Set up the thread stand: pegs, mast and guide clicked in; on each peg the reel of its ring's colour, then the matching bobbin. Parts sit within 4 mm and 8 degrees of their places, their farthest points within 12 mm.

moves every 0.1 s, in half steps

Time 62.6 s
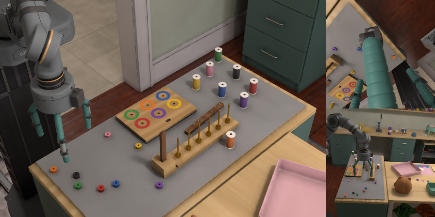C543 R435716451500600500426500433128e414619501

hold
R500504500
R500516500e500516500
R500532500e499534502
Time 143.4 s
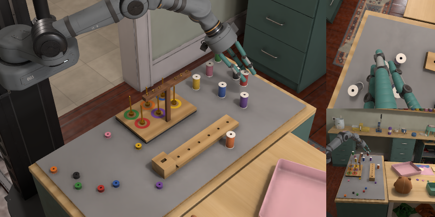C543 R570755571559578479507469405033e472680570

R423438461499538502500
R422438463499538502500
R422436463499540502500
R422436463499540502500
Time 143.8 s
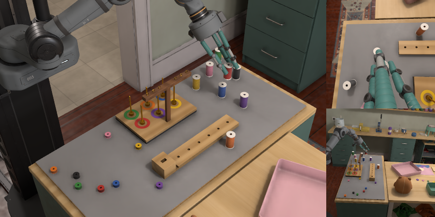C543 R555743564552578466484470406033e462667569

R422438463499538502500
R422436463499538502500
R423436461500540504500
R422442463498540504500
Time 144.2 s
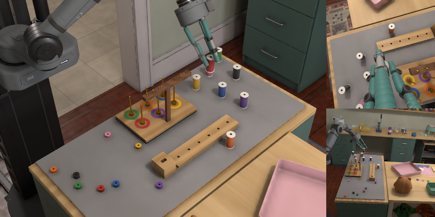C543 R536727555539579452456470415033e455657567

R421450465499540502500
R421462465499540502500
R421476465499540502500
R421492465499538502500
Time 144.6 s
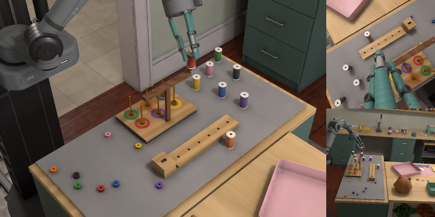C543 R519718547523579443433470432033e449651565

R420502467499538502500
R421506465499538502500
R421510465499538502500e487500482
R421518465501540503500
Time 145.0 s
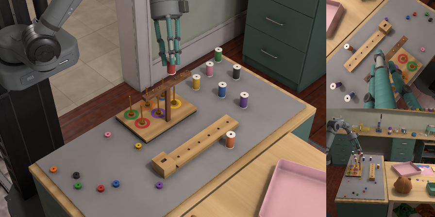C543 R502719540507578438417470453033e444649562

R421526465501540503500
R423536466501538503500
R424546469499536502500
R434554474500530500500
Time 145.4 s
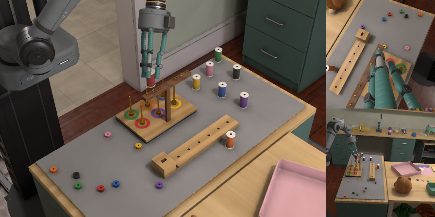C543 R485727532488578439407469478033e442649557

R451560481502522501500
R473552490502514501500
R492536498
R500516500
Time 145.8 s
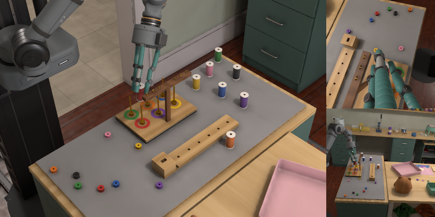C543 R478738530481578441406469489033e443653555

R500504500
hold
hold
R500512500
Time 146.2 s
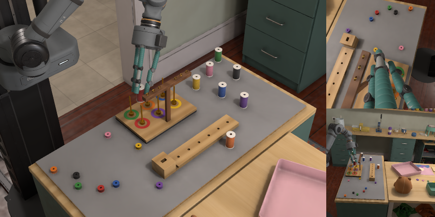C543 R478738529481579441406469489033e443653555

R500526500
R500530500
R499528502501500498500
R499528502
